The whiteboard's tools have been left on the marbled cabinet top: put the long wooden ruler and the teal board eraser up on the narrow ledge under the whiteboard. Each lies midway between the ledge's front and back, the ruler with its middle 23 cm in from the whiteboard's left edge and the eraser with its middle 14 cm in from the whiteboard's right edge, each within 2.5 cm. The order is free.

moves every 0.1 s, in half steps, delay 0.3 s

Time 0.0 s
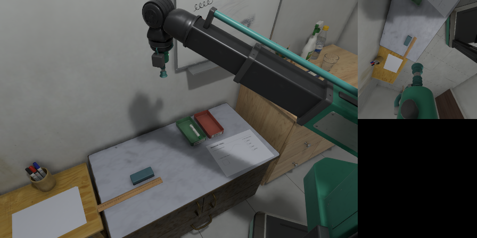C545 R486602398500600500595500470040e507562387

hold
R497506497
R493516495500498500500
R485532490500496500500
R476548484500494500500
R467566479500490500500
R461582474500486500500
R457592473500484500500
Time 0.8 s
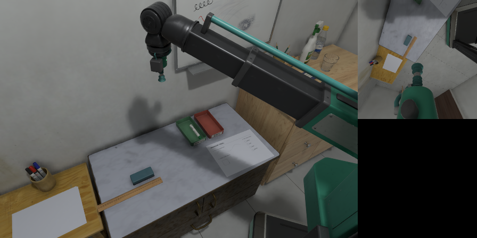C545 R484607397500600500596500472040e506565387

R454596470500482500500
R455596472500480500500
R458596471499480502500
R458600471499478502500
R457598473500476500500
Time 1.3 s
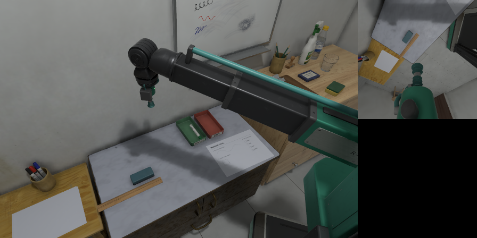C545 R472632389501600500599499487040e495588380

R457596473500476500500
R459598474500476500500
R461598474500476500500
R461600474500476500500
R462600475499476502500
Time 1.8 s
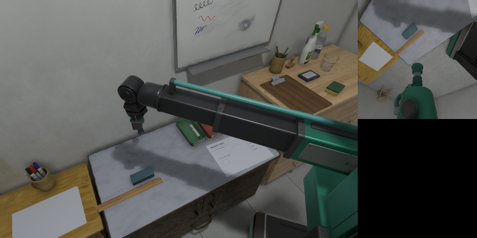C545 R462655383500600500600500505040e486606375

R462604475499476502500
R464602476500478500500
R464604476500478500500
R469600480500480500500
R471602480500482500500
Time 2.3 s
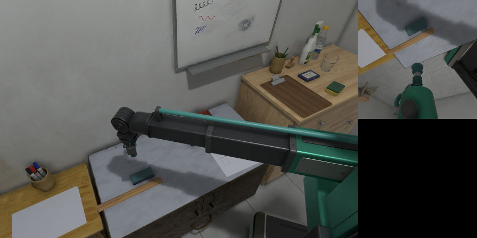C545 R451684375500600500596500529040e475634368

R472604483500484500500
R474606484499486502500
R480602486499490502500
R485590490500494500500
R489574494
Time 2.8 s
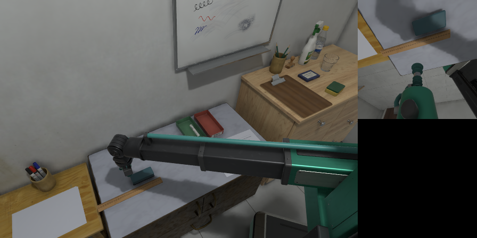C545 R444708371500600500591500543040e468653365

R493562495
R497546497
R498530499
R500516500
hold
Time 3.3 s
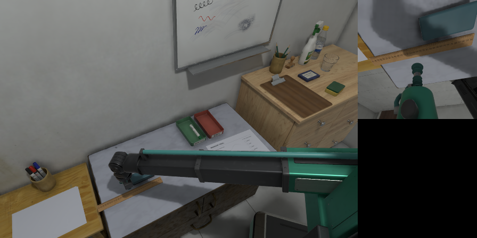C545 R441730369500600500589500546040e464675363

hold
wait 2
R500506500
R499514502
R499526502
R499536504
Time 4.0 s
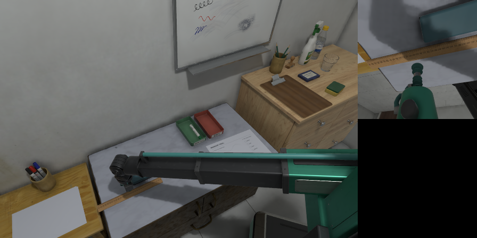C545 R441732369500600500589500546040e464677363

R499542502
R499542502
R500534500
R500526500
R500518500
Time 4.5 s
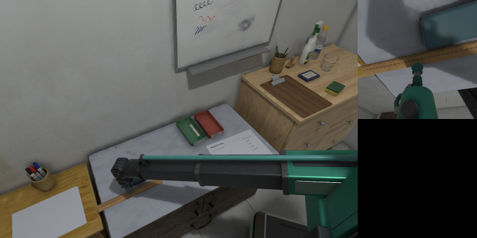C545 R440740369500600500589500546040e463683363

R500512500
hold
hold
R502502501500500500460
hold
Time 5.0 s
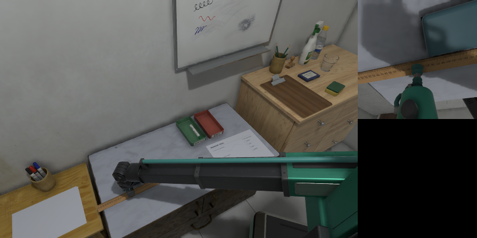C545 R440746369500600500589500546040e463689363

hold
hold
hold
hold
R500500500
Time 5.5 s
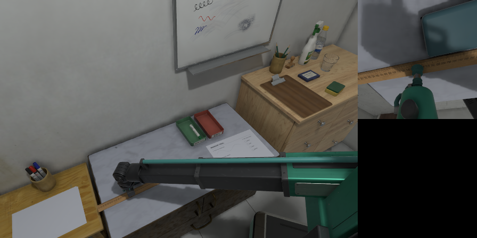C545 R440746369500600500589500546000e463689363

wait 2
R500488500
R502474501
R505452504
R510434508
R517414517
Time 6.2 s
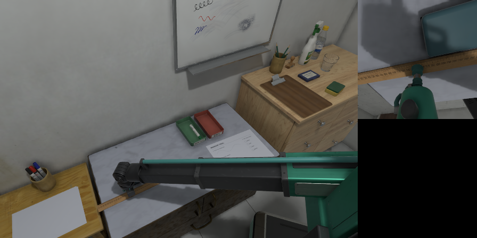C545 R440745369500600500589500546000e463687363

R527404525
R538400534
R547402539
R551408545
R555416551502500501500
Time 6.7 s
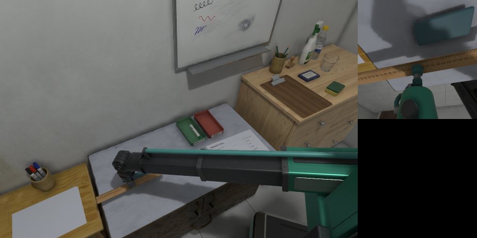C545 R444728373500600500589500546000e467672366

R558420554
R562424556502500501500
R565428559502500501500
R566430562
R568434562502500501500
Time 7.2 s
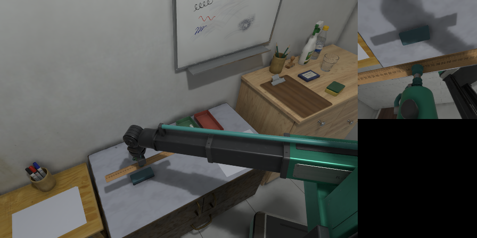C545 R457704385499600501589500546000e481651376

R569436565504500501500
R571442568
R572442568
R571444568502500501500
R572444570504500501500
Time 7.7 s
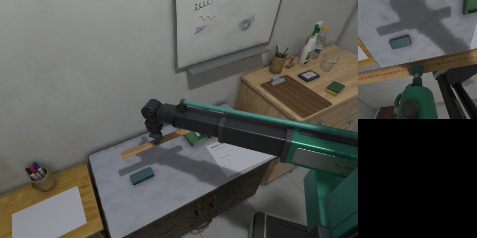C545 R475686401498600502589501546000e498635389

R573448573
R571450572503500499500
R571452572503500499500
R573454573504500501500
R572456575
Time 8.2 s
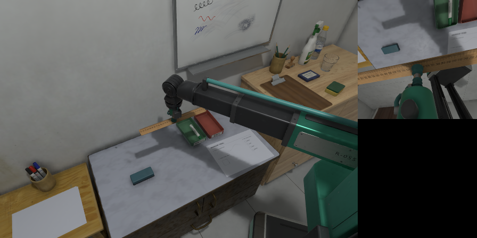C545 R494672419497600504589501546000e516623403

R571456576
R573456579502500501500
R573460579
R570462580
R570464585503500499500
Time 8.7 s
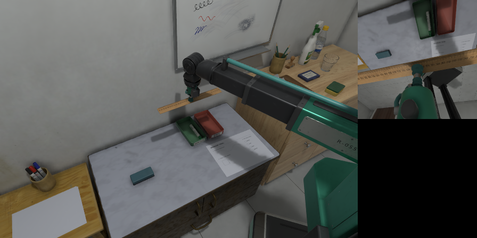C545 R514658440496600506589501546000e536610422

R568468586
R565470587
R564474591
R561478592
R556486594
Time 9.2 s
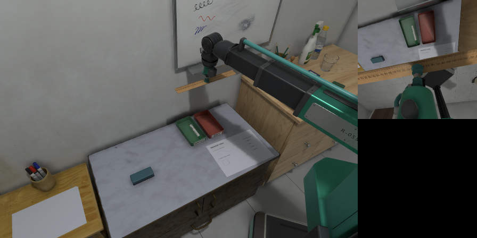C545 R531650459496600507589500546000e548604437

R552492599
R543502595
R530512584
R518518571
R510520557
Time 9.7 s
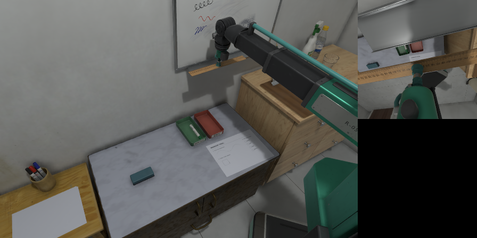C545 R546645484496600507589500546000e561600459

R503516537
R500512523
hold
R500502504
R500500500
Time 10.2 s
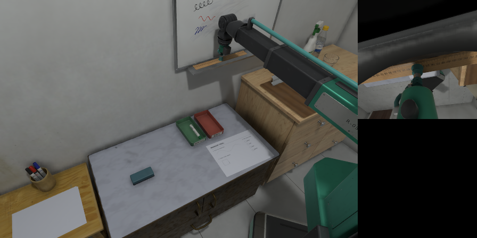C545 R551649501496600507589500546000e564603475

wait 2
R498504506
R496508511
R494516515
R495522513
R497522507
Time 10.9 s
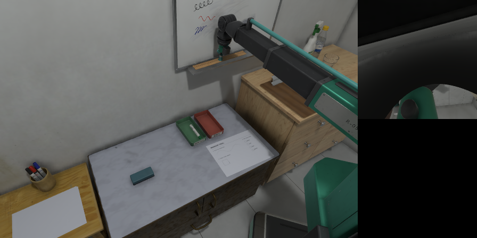C545 R551650502496600507589500546000e564604477

R499520504
R500512500
R500508500
hold
hold
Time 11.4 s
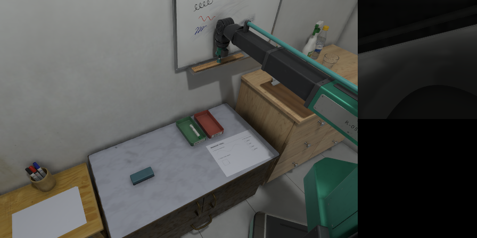C545 R550655505496600507589500546000e563608479

hold
R500504500502500501530
R500502500
R500500500
R500496500
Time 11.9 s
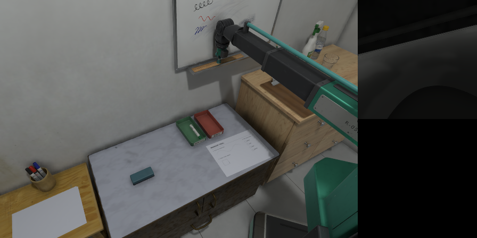C545 R550656505496600507589500546000e563609479

R501488496
R502480490
R500470472
R499464452
R494468427
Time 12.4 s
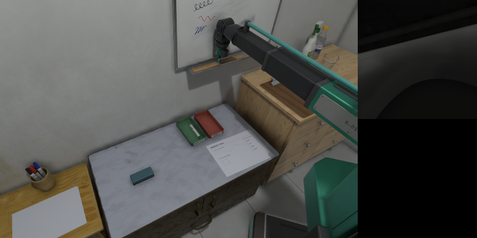C545 R550654505496600508589500546040e563608479

R486478407
R475490396
R465500395
R456512397498500499500
R447520403
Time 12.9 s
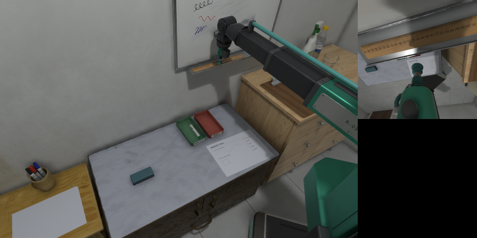C545 R548647488496600508589500546040e562602465

R441528409
R436532416497500501500
R430536420
R430538424496500499500
R426542425
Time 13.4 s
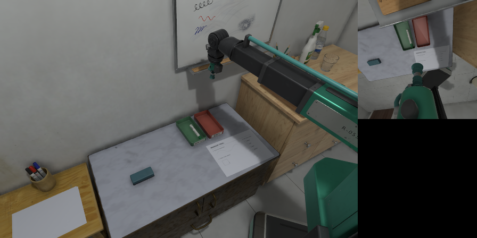C545 R535652462497600508589499546040e553605441

R425544427
R424546430498498499500
R426548431
R423548432496500500500
R424550435
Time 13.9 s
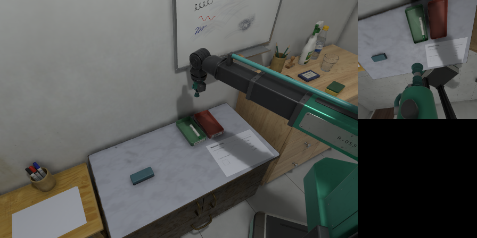C545 R516662443498600506589500546040e537613424

R424550437498500499500
R424552437498500499500
R424554437496500499500
R425554439
R425558439
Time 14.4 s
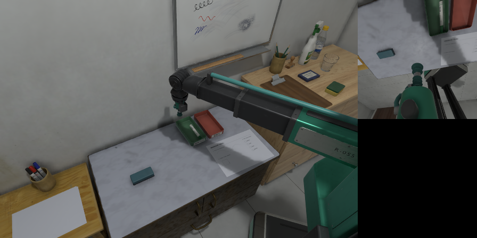C545 R496675426499600504589500546040e519625411

R428558443498498499500
R430562443
R429564445498500499500
R433568447
R433572447497500501500
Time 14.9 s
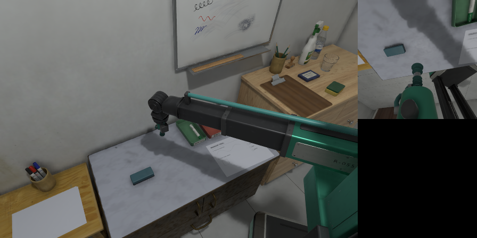C545 R476690410500600502588500547040e500637398

R438578451
R442580456498500499500
R451582464
R462578471
R477568481
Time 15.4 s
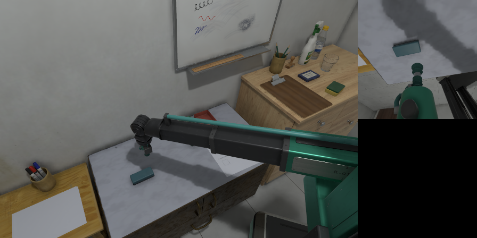C545 R459709397500600500588500547040e483654387

R485556488
R493540495
R498526499
R500514500
hold
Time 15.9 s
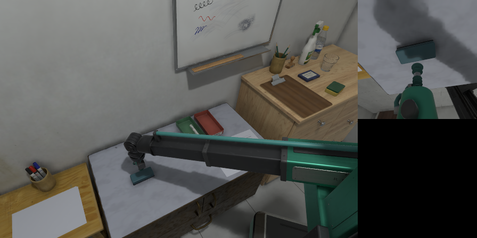C545 R452727391500600500588500547040e474671382

hold
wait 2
R500506500
R501516498
R501530498500502500500
R500538500
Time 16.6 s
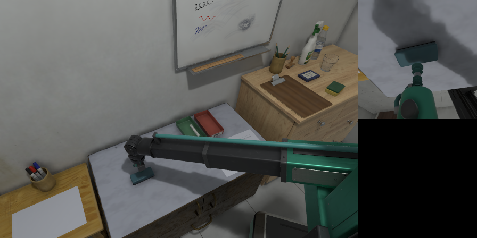C545 R452730391500600500588500547040e474674382

R498538499
R500532500
R500522500
R500514500
hold
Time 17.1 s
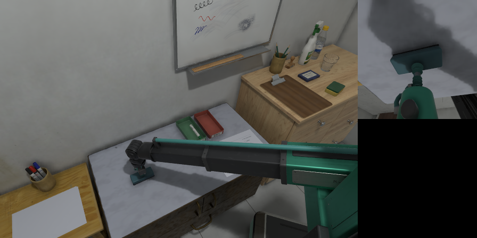C545 R451738391500600500589500546040e473681382

hold
R500502500500500500460
hold
hold
hold
hold
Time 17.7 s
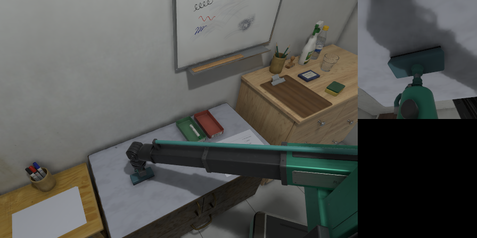C545 R451740391500600500589500546040e473684382

hold
hold
hold
R500488500
R502474501
R507450505
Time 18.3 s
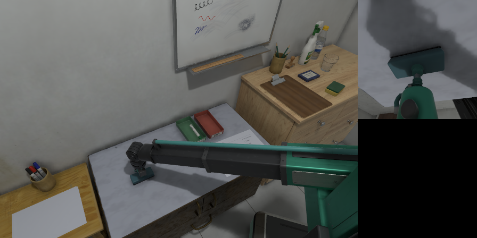C545 R451740391500600500589500546000e473684382

R515430510
R529412520
R541404526
R553404535
R559410542
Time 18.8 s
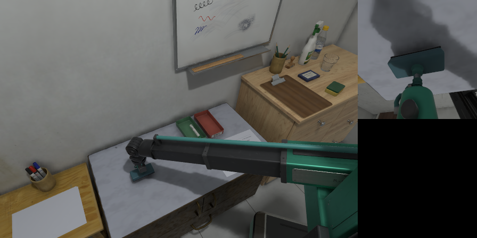C545 R454729392500600500589500546000e477671384

R566416546
R571422549
R574426552502500501500
R579430556
R579434556502500501500
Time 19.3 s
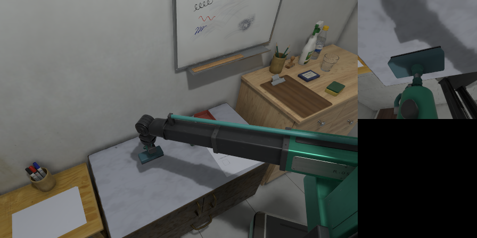C545 R467707401500600500589500546000e489654390

R581440557502500501500
R582442559
R582444559502500501500
R582446561
R583448562502500501500
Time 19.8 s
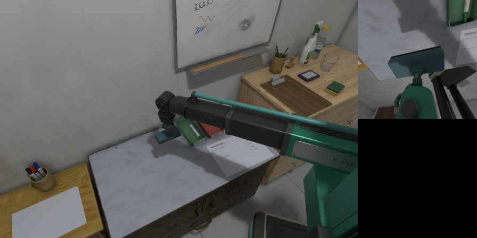C545 R487689415499600501589500546000e509638402

R587448563
R587450563504500500500
R587454565
R588454568
R588458568502500501500
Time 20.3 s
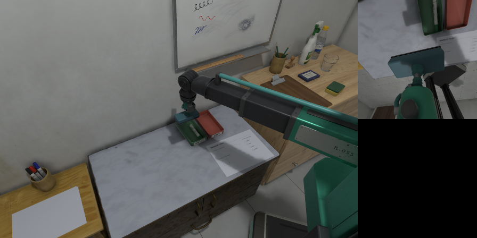C545 R509675431498600502589501546000e529626414

R588458568
R590458568502500501500
R585460569502500501500
R585462569
R584464571502500501500
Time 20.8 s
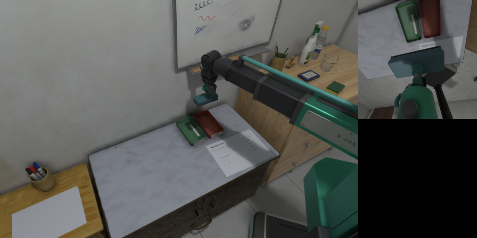C545 R532664448497600504589500546000e549616427

R587464574504500501500
R586464573
R584466573
R580468576
R583470579503500499500
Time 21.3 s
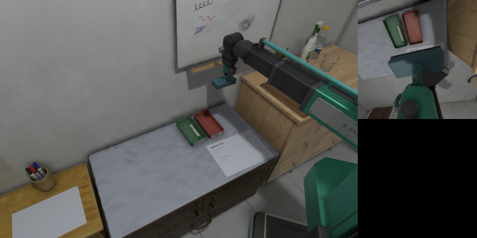C545 R554654467496600506589501546000e569607443

R583472581
R580474582
R579476586
R574480586
R573484590
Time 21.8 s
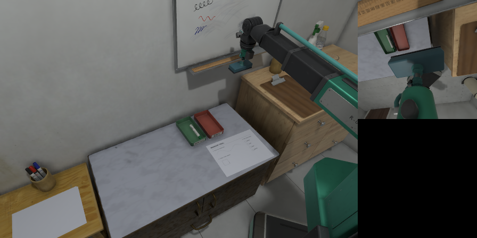C545 R576646486496600507589500546000e587600460

R571490594
R564498595
R554504593
R542512587
R530516573
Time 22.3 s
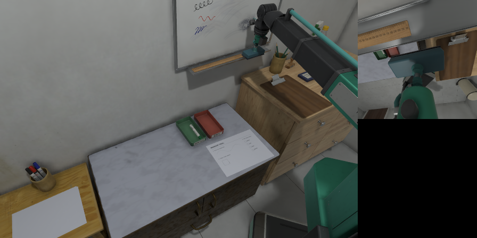C545 R595641509496600507589500546000e603596482

R517518558
R508516540
R502512524
R500508511
hold
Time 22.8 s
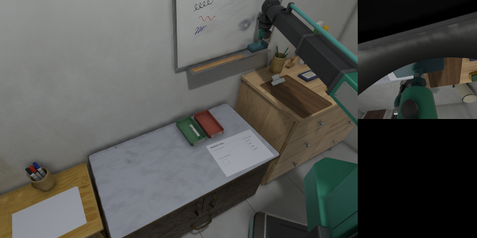C545 R605644530496600507589500546000e612598502

R500500500
hold
hold
hold
R499504502
R499508504
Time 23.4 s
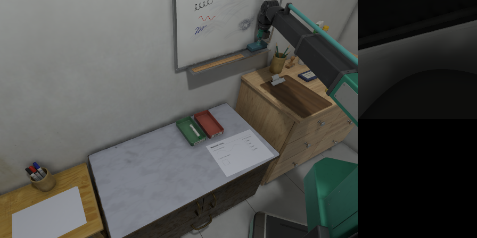C545 R605646533496600508589500546000e612600505

R500514504
R501516503
R502514501
R500512500
R500508500
hold
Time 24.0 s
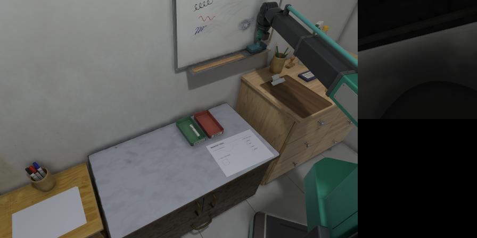C545 R605648534496600507589500546000e612602506

R500504500
hold
hold
R500504500500500500530
R500502500
R500500500
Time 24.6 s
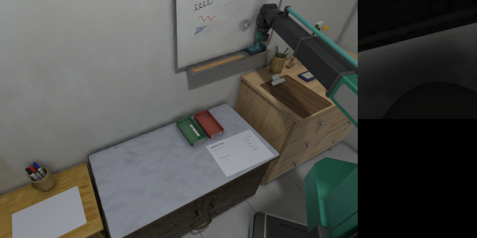C545 R605650534496600507589500546000e612603506

R500496500
R501488498
R501478496
R506464489
R510448478
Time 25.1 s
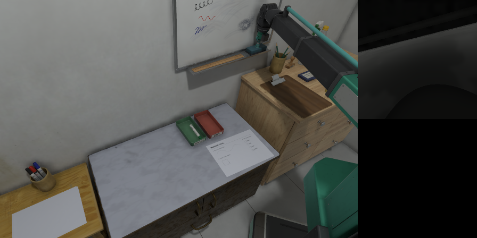C545 R605649534496600507589500546040e612603506

R519440460
R527438446
R531450441
R529464447
R521478463
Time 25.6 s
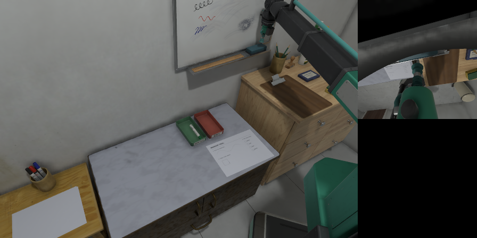C545 R609636526496600508589500546040e615591498

R514488475
hold
R503498497
hold
hold
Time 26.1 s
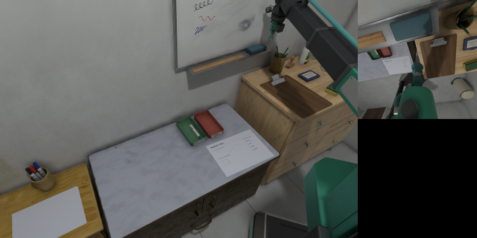C545 R614630517496600508589500546040e619587490

hold
hold
hold
hold
hold
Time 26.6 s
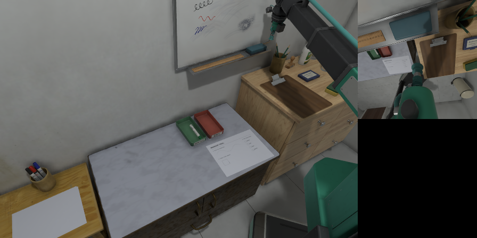C545 R614630517496600507589500546040e620586489

hold
hold
hold
hold
hold
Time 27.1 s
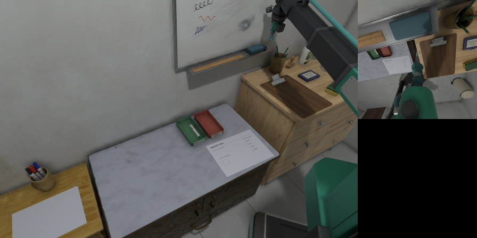C545 R614630517496600507589500546040e620586489

done
